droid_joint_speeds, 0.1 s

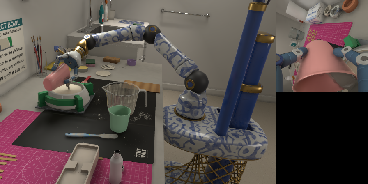R joints 41 57 60 75 19 48 93, 688 122 154, 31 84 -45, -15 -42 -89, 63, tips 0 -41 146, 31 16 145, -38 19 146. Torso joints 378. Base. Camera 294 1059 549, 3 -91 -41, -99 -8 10

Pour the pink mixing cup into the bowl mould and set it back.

[0.36, 0.39, 0.41, 0.32, 0.28, -0.24, -0.55, 0.66, 0.000, 0.000, 0.000, 0.000, 0.000, 0.000, 0.000, 0.000, 0.000, 0.000, 0.000, 0.000, 0.00]
